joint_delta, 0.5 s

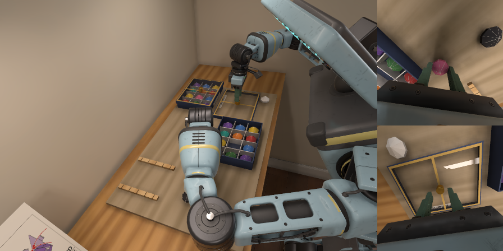R joints 133 59 -98 114 -84 89 -126, 471 -291 70, 1 0 -100, 0 100 0, 38. L joints 115 32 -81 105 87 -97 20, 492 124 47, -1 -1 -100, 78 62 -1, 38. Torso joints 350. Base. Camera 290 623 693, 34 -68 -65, -92 -38 -9

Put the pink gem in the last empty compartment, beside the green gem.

R501500500500501501500500 L551396516509553467656498 B500500500
